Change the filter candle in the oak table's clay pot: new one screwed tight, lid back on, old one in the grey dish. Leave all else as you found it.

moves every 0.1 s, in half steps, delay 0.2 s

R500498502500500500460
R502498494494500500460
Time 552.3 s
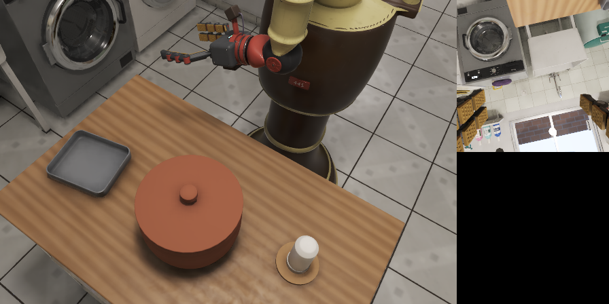C556 R478657436419533548444482419132e541531415

R503496482484498501460
R504494470474496502500
R505494462468496502500
R507494455464498500500
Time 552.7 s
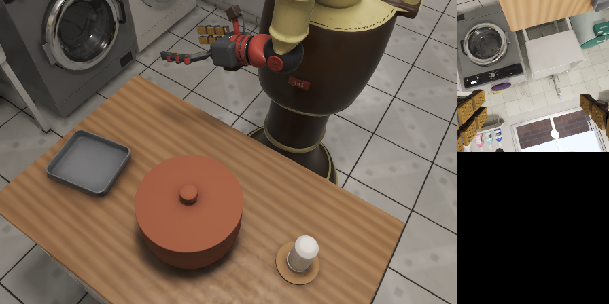C556 R478657433418536545445476420132e542530416

R507496451462500499500
R505496450460500497460
R505496450460500497460
R505494450462500495461
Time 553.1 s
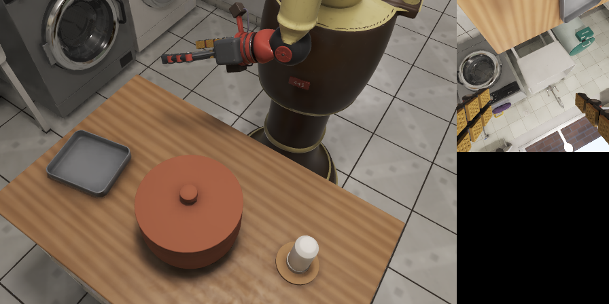C556 R479657424418544535446458427123e546524421

R507494451461502493500
R507494449461504493500
R507494449463504490500
R507494449463506490500
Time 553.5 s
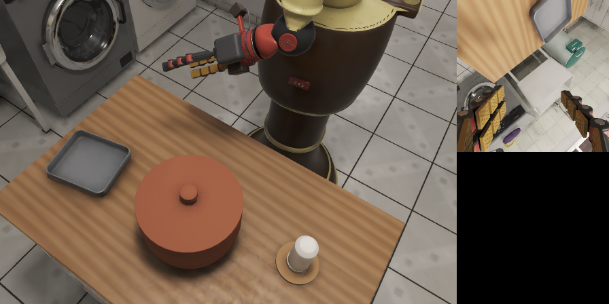C556 R481656413419555522444441442087e550519427

R507494449463508488500
R507494449463508486500
R507494449465508486500
R507494449465510484500
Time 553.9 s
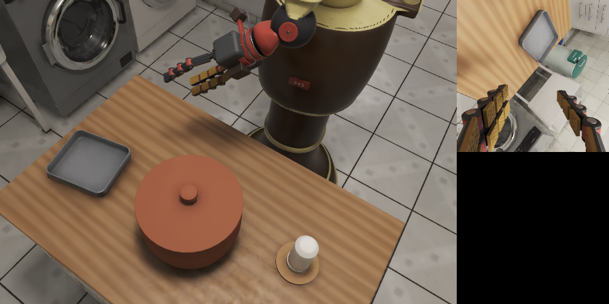C556 R482655401425566508436431465075e553515433

R507494449465510482500
R507492447467512482500
R507494449469512482500
R507494447469514480500
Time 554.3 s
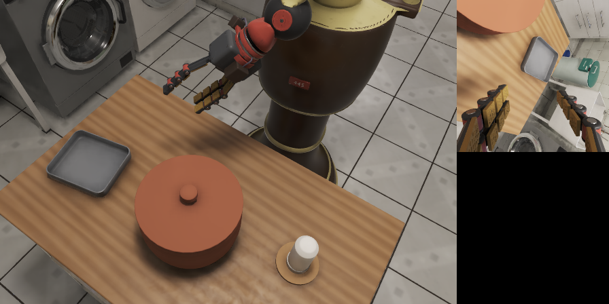C556 R484655389433574496427433487075e554512437

R507494449471514480500
R509494449470516478500
R509494449472516478500
R507492449474516478500
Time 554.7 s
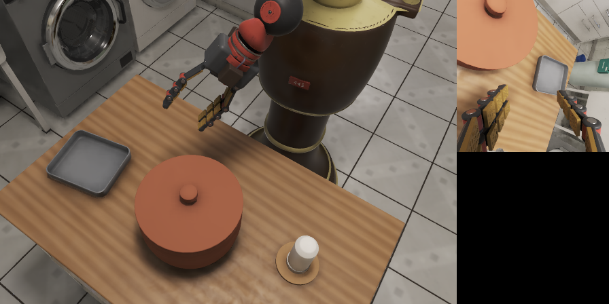C556 R485654378443581486418444509075e553511439

R507494447474516476500
R507494447476518474500
R509494449478520473500
R509494449478520473500
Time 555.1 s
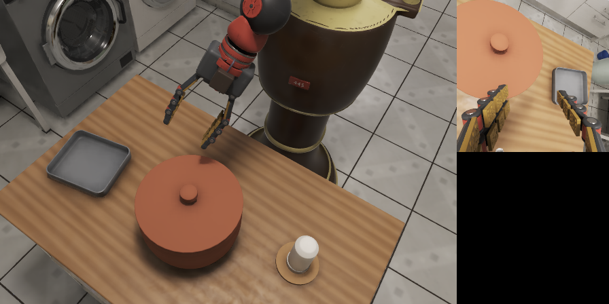C556 R487653366455586476412462529075e551510438

R509494451480518475500
R507494457484516477500
R506496468487514479500
R504498474489512483500
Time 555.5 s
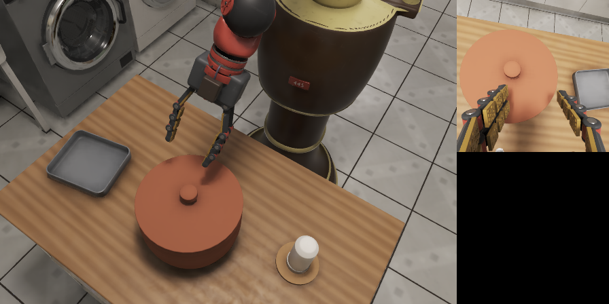C556 R489652355467590470412484545075e546507432

R505496478491510487500
R507496484493508488500
R505496490495506492500
R502496494498502496500
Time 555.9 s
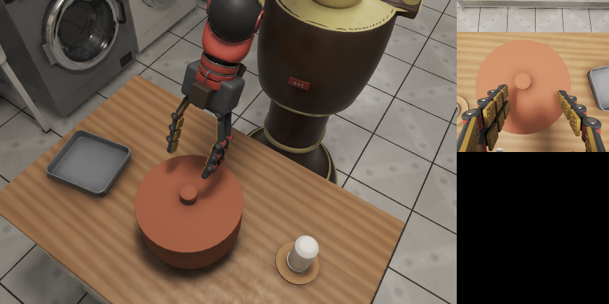C556 R489652350475591466415496553075e542506428

hold
hold
hold
hold
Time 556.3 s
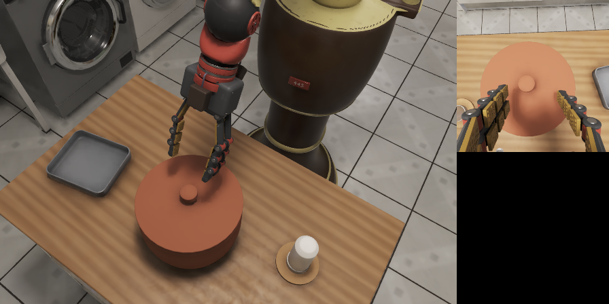C556 R490652348477591465416500555075e541507427

R502496504
R502494506
hold
R500494504
hold
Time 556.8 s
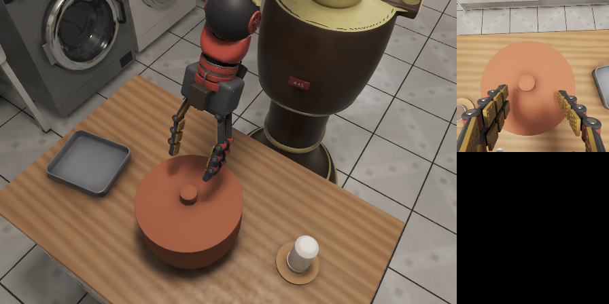C556 R490652348477591465416500555075e542507428

hold
R497522484500498500481
R494544466
R493558462500498500500
R492550468498498500500
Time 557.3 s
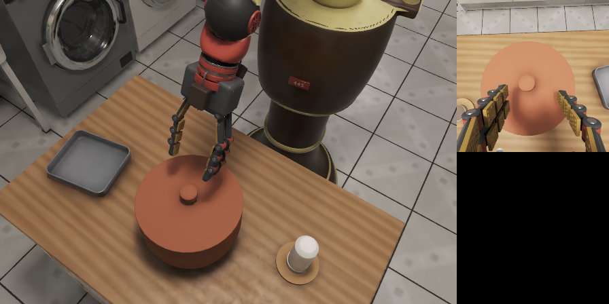C556 R490653347477591465416500554075e541507426

R493544478
R493536486
R498520494
hold
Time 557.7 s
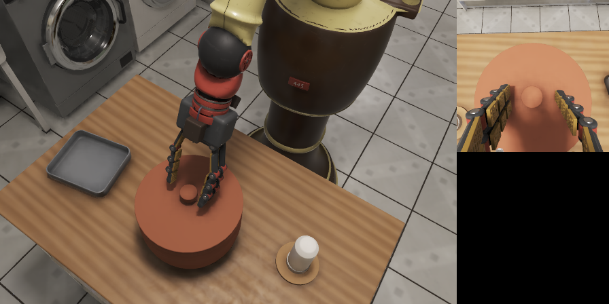C556 R488664340478591465415500553066e536516417

R500496500
R500496502500500500460
R500498502500500500460
R500496502500500500460
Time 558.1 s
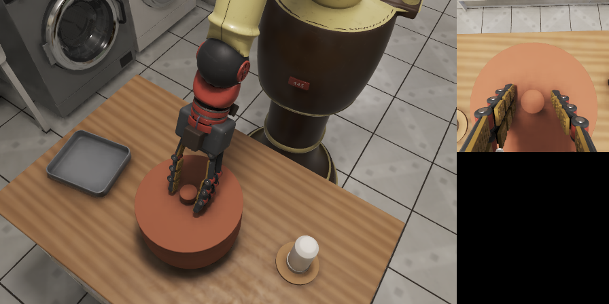C556 R488667339478591465415500553056e535518415

hold
R500496502
R500496502500500500460
R500498502500500500460
